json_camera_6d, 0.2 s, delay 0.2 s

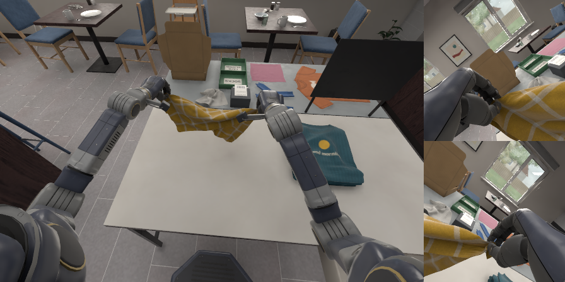R 180 -119 661, 4 16 99, 6 -99 15, 0, tips 15 44 121, 21 56 125, 4 57 124, -13 53 122, -28 55 109. L -185 -187 719, 13 11 99, -21 98 -8, 0, tips 16 -44 122, 21 -57 125, 5 -55 125, -12 -51 122, -28 -53 109. Base. Head 5 52. Camera 1560, 0 -61 -79
{"right": {"position": [0.180, -0.119, 0.661], "rotation": [-0.997, -0.057, 0.048, 0.064, -0.986, 0.155], "gripper": 0.000, "thumb": [0.015, 0.044, 0.121], "index": [0.021, 0.056, 0.125], "middle": [0.004, 0.057, 0.124], "ring": [-0.013, 0.053, 0.122], "little": [-0.028, 0.055, 0.109]}, "left": {"position": [-0.185, -0.187, 0.719], "rotation": [0.969, 0.193, -0.151, -0.206, 0.975, -0.079], "gripper": 0.000, "thumb": [0.016, -0.044, 0.122], "index": [0.021, -0.057, 0.125], "middle": [0.005, -0.055, 0.125], "ring": [-0.012, -0.051, 0.122], "little": [-0.028, -0.053, 0.109]}, "base": [0.000, 0.000, 0.000], "head": [0.087, 0.907]}

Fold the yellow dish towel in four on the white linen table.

{"right": {"position": [0.185, -0.164, 0.635], "rotation": [-0.996, -0.066, 0.052, 0.071, -0.994, 0.085], "gripper": 0.000, "thumb": [0.017, 0.056, 0.116], "index": [0.020, 0.046, 0.121], "middle": [0.004, 0.053, 0.122], "ring": [-0.013, 0.053, 0.122], "little": [-0.028, 0.055, 0.109]}, "left": {"position": [-0.179, -0.235, 0.691], "rotation": [0.968, 0.196, -0.158, -0.203, 0.979, -0.031], "gripper": 0.000, "thumb": [0.018, -0.057, 0.116], "index": [0.020, -0.045, 0.121], "middle": [0.005, -0.051, 0.123], "ring": [-0.012, -0.052, 0.122], "little": [-0.028, -0.053, 0.109]}, "base": [0.000, 0.000, 0.000], "head": [0.086, 0.907]}
